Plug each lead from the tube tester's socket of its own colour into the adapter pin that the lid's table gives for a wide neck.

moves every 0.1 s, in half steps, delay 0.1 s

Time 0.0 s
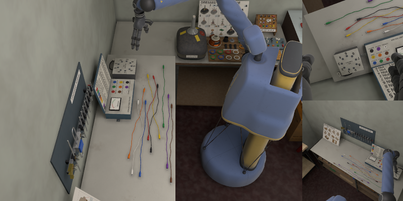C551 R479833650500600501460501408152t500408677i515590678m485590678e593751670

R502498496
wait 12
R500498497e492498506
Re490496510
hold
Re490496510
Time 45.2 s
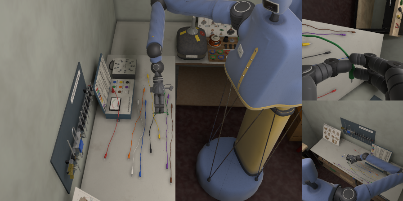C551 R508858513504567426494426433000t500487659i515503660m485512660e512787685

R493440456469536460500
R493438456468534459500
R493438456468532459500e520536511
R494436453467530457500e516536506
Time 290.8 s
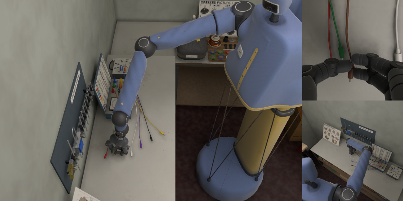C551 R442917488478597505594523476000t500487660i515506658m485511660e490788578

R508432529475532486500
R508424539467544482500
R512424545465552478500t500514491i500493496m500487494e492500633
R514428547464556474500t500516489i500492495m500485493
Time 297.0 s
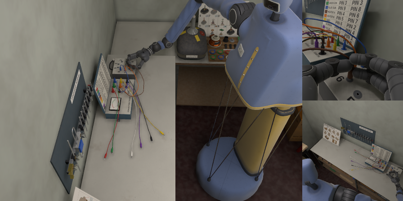C551 R454904659424511436435489575000t500488660i515504658m485511661e585804733

R503510500t500521484i500488492m500481488
R504514499t500522483i500487492m500480488
R504518499
R503520500
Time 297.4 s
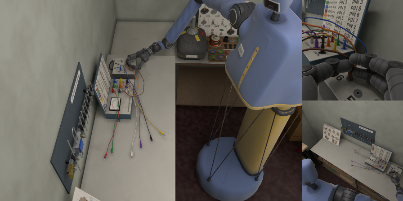C551 R454905659424511436435489575000t500489660i515503658m485511661e585805733

R503514500
R504514499
hold
hold
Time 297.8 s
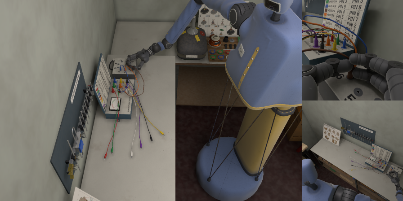C551 R454906659424511436435489575000t500489660i515503658m485511661e585806732

hold
R504508499t500519485i500490493m500482489
R504504499t500507492i500501498m500493495
R504502499t500494498i500514501m500506498
R508500501t500488500i500518502m500511499
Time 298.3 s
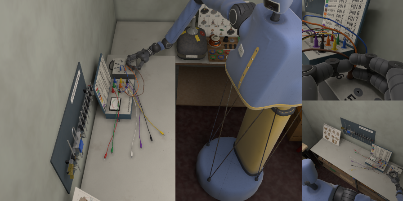C551 R454906659424512436435489575000t500488660i515505658m485511660e585806733

R521494512t500487501i500519503m500512500
R532478517501500502500t500491500i500509501
R540458504514496502500t500498499m500503500
R538440478531490505500i500499500
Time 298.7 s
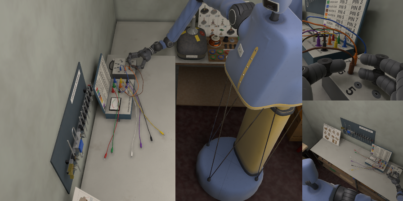C551 R458905662424513436435488575024t500476659i515523660m485522660e586803734

R523436442543480509500
R508442408549470510500
R496452390550464511500
R491462387546458514500
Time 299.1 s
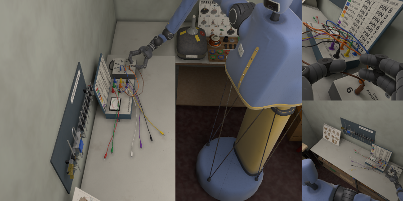C551 R462893647433529432426463556023t500477658i515522660m485522660e584783739

R487470389543454516500
R483474390543452519500
R481478391541450520500e454538476
R481482391539450521500
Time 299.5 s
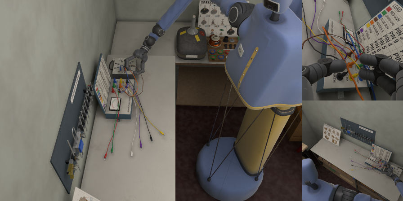C551 R459888624451544424421440516023t500477658i515521660m485522660e580783737

R480484392537448525500
R481488393536448526500
R480490399536448526500
R480490396534448527500
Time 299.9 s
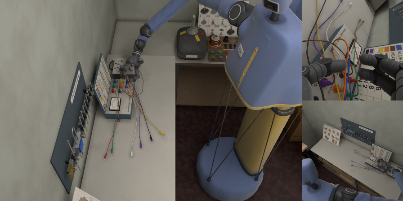C551 R455887602470557423436428471023t500477658i515521660m485522660e567794729

R480492396532448528500e399536427
R481494398532446528500
R480494396532446528500
R482498395531448530500
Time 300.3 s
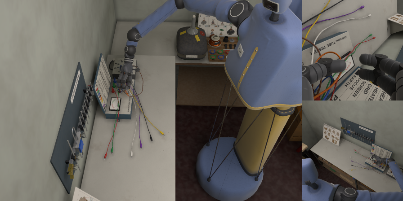C551 R451886580486570430471429436023t500477658i515521660m485522660e546802715

R482498395531448530500
R482500395532448531500
R481502393532448531500e397488382
R482504392532448528500e399480375
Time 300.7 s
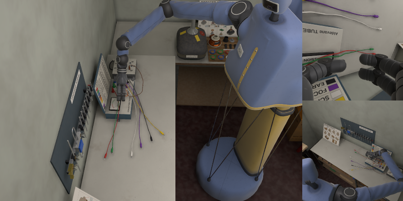C551 R447887559494582443515444419023t500477658i515521660m485522660e525805693

R481504391532448528500e405478366
R482508388532448528500e413478360
R481508386532450528500
R481512386532452528500
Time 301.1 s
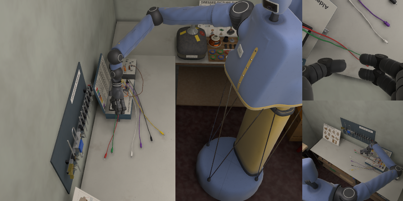C551 R442889536495592460556470423023t500477658i515521660m485522660e505800666

R482514385531454527500
R482518385532456524500
R482522388532460524500
R481524391529464524500
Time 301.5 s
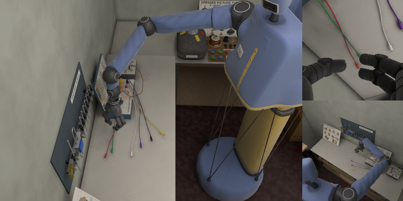C551 R437893513488597479583498444023t500477658i515521660m485522660e492795633

R482530392527466520500e486480336
R484536394527468518500
R487542406524474517500
R491548425519480513500
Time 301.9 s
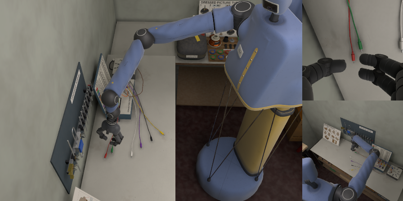C551 R432900491478598495593519469023t500477658i515521660m485522660e488790598

R494544453513486511500
R500538476
R501526492
R503512498
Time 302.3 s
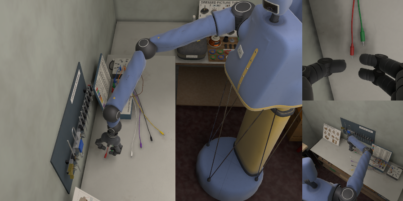C551 R430909482473596500594526479023t500477658i515521660m485522660e491792579

R502500499500500500500
R503498498
R503498498
R507500503t500491500i500509500m500508500
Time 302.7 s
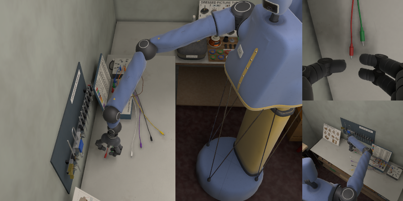C551 R430909482473596500594526479023t500477658i515521660m485522660e491793578

R511500509499498496500t500485504i500517507m500517507
R520502518500494490500t500483510i500517510m500516511
R526504526500490483500t500487511i500511509
R532508528501488477500t500493508i500508507m500507507
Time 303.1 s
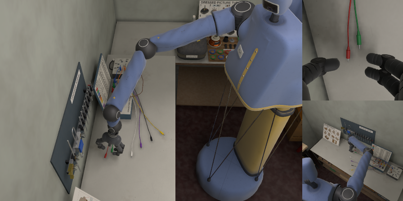C551 R433910484478598500596522481054t500461665i515537668m485538668e491793581

R532510528501488474500
R529512526503486473500t500498502
R523516523502484472500t500499500
R519518516500488476500t500500499e502502469
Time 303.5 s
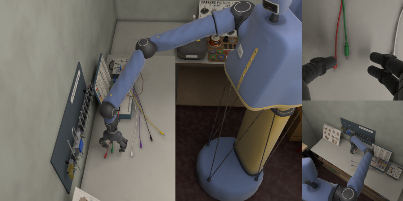C551 R439913491496600500600504492065t500456672i515543673m485543673e491795583

R514520512501494487500t500501499e501500477
R509512506t500497504i500502504m500503504e501502484
R506502501e502502486
Rm500502503
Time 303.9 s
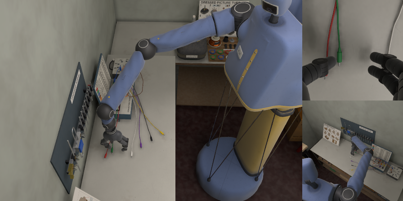C551 R441917493505600500600495496068t500454673i515545675m485545675e491795581

hold
R503502498
R503510498
R502516499
R502514499
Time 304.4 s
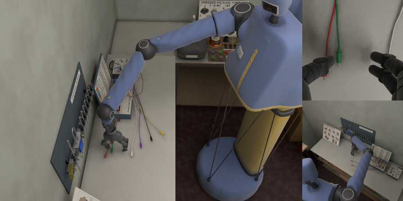C551 R441919493505600500600495496070t500453675i515546677m485546677e491795580

R503510500
R504506502
R508502501
R516498498
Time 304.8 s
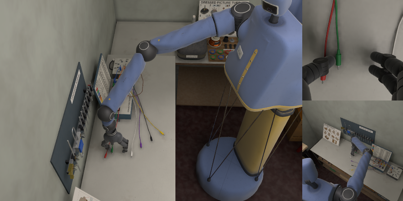C551 R441921493505600500600495496070t500453675i515546677m485546677e492797580

R520498498
R522498497
R524498495
R530498494
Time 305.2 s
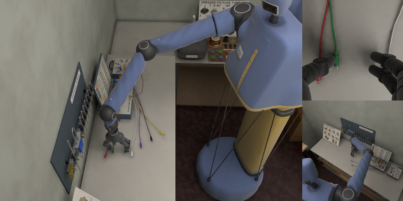C551 R445922493504600500600496496070t500453675i515546677m485546677e491797582

R528498495
R524498495
R516500498
R512500499
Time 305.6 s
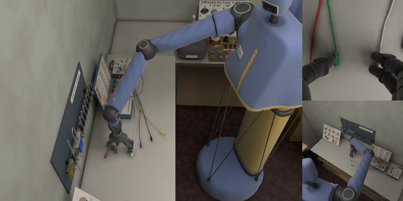C551 R450922492504600500600496496070t500453675i515546677m485546677e491798584

R507492500
R502484499
R491478494500502503500
R479480488500504507500
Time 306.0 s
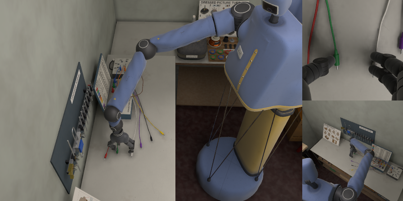C551 R451920492504600500600496496070t500453675i515546677m485546677e491798584

R473486482501506512500
R472488481500506514500
R470486482500508517500t500506492i500492487m500491487
R470484482500508517500t500511486i500488483m500488483
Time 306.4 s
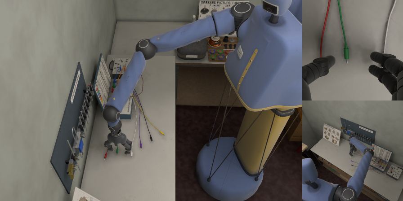C551 R445918489497600500600503492070t500453675i515546677m485546677e491796582

R470486482500506517500t500511485i500489486m500489486
R472486481499506516500t500509490i500490493m500490493
R472486481499506516500i500492498m500492498
R472486481499506516500
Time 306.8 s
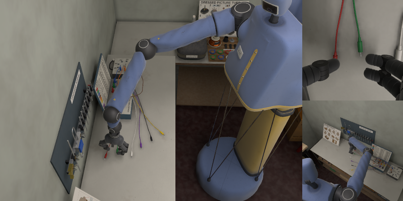C551 R438915485486599500598514487044t500465660i515532661m485532661e491794580

R470488482502506516500t500502500m500497500
R470488482502508516500t500498503i500499500m500499500
R480488485499506513500t500503499i500493499m500493499
R493492493t500505499i500497500m500497500
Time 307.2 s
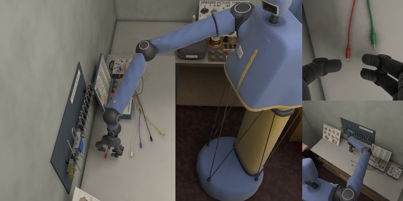C551 R430913481475597501595525482035t500469659i515526660m485526660e492793575

Rt500507499
Rt500507498i500497499m500497499
Rt500502500i500501500m500501500
Rt500502499i500497499m500497499
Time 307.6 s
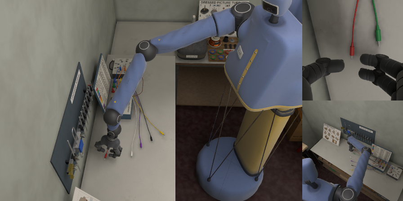C551 R429912481473596501594527481025t500475658i515522660m485522660e492792575

Rt500499501i500502501m500502501
Rt500500501
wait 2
R497504507502502499500t500502500i500499500m500499500
R493512517501506494500t500507497i500494498m500494498
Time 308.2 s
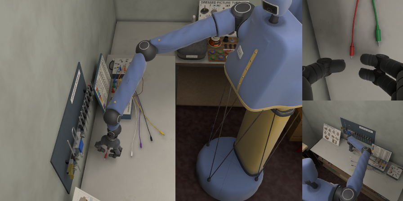C551 R429912481473596501594527481025t500476659i515523660m485523660e492792575

R490524524500512490500t500502499i500498499m500499499
R487534526501516487500t500508496i500494497m500494497
R491540519502518486500t500500501i500499501m500499501
R494536509502516489500t500502500i500497500m500497500
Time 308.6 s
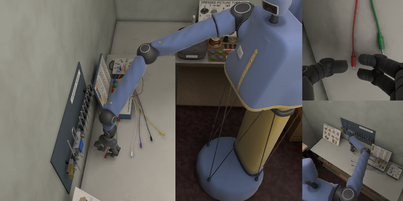C551 R426919486480598504594520472014t500482656i515518658m485519658e493796573

R501528502501508494500t500497503i500501502m500501502
R503520500
Rt500498501
R503500500500500500500
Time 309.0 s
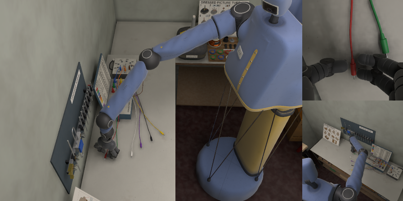C551 R426925487485599505593516467016t500480659i515518660m485519660e496800567

hold
hold
hold
hold
R503498500
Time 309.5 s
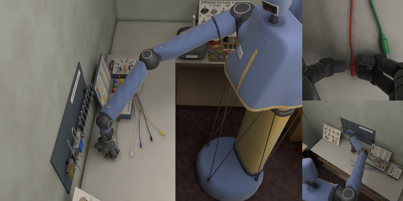C551 R426925487485599505593516467017t500479658i515518660m485519660e496801566

R504500502
R506502501
R504504499
R503504498
R503504498
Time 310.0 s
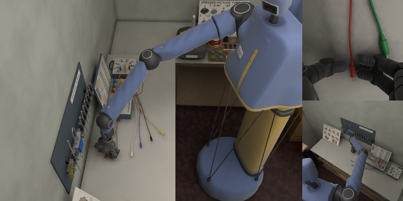C551 R426926487485599505593516467017t500479658i515518660m485519660e496801567

R503504500
R503504500
R503496500
hold
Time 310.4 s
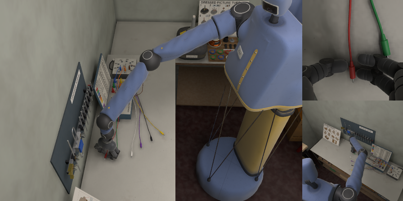C551 R426927487485599505593516467016t500479658i515518660m485519660e497802566

hold
hold
Ri500501500
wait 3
R503498500t500502500i500499500m500499500
Rt500505500i500495500m500495500
hold
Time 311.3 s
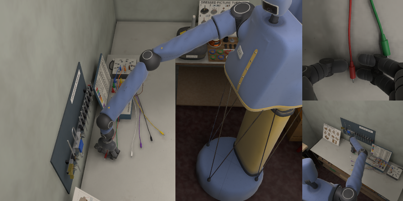C551 R426927487485599505593516467017t500480658i515519660m485519660e497802566

Rt500504500i500495500m500495500
R503498498t500503500i500495500m500495500
Rt500503500i500495500m500495500
Rt500499500i500495500m500499500
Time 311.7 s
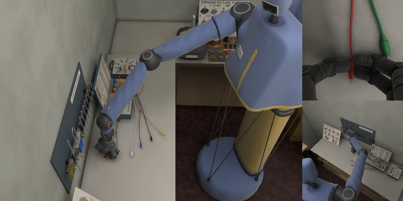C551 R426927487485599505593516467006t500485658i515513660m485513660e497802566

Rt500498500i500495500m500501500
R503498500t500503498i500498499m500497499
Rt500510495i500495496m500492496
Rt500508496i500497497m500493497
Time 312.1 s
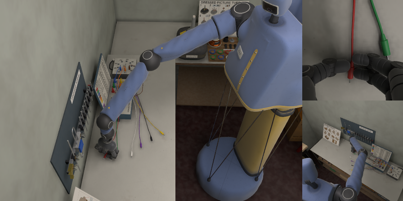C551 R426927487485599505593516467003t500484658i515508660m485512660e497802566

Rt500508496m500493497
Ri500496498
R503494500t500509495m500492497
R503488500
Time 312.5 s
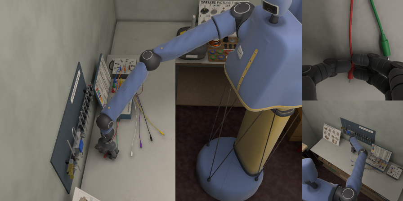C551 R426927487485599505593516467001t500486659i515507659m485511660e497802566

R503480498t500510494i500495497m500491496
R503474498
R504472499
R503470500t500511493i500494497m500489495
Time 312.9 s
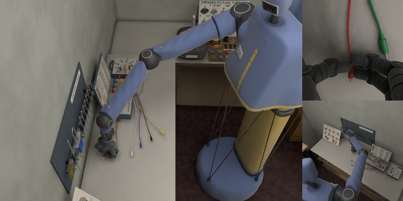C551 R426924487485599505593516467000t500486659i515507658m485511660e496800567

R502476499
Rt500512493i500494497
hold
R504498499t500514492i500493496m500488494
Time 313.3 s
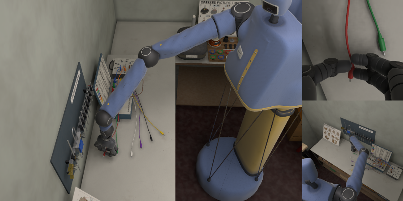C551 R426920487485599505593516467000t500486659i515506658m485511660e495798569

hold
R510484500t500514490m500486493
R518468502500502500500t500515490i500492496
R528448512492514496500
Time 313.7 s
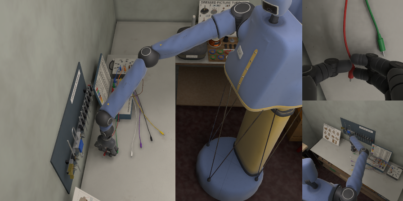C551 R427920487485599505593516467000t500487660i515505658m485511660e494798569

R535436522481530491500t500516489i500491495m500485492
R539428534472544488500
R542424542467552484500
R542426546464558481500
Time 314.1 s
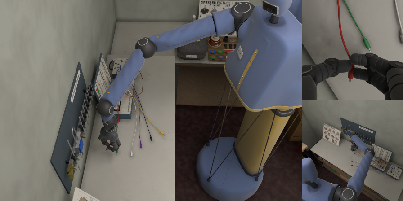C551 R433907491489599496585507449000t500487660i515504658m485511660e490796589

R541428544463560479500
R538434547465560478500
R536440551465562475500e526536636
R532448556467562474500
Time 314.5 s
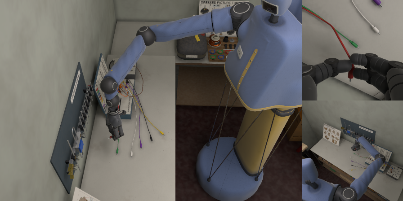C551 R442893500495596474556481419000t500487660i515504658m485511660e491801621

R530452562467562474500
R523460567468562476500
R521468571468562476500
R518476573467562474500
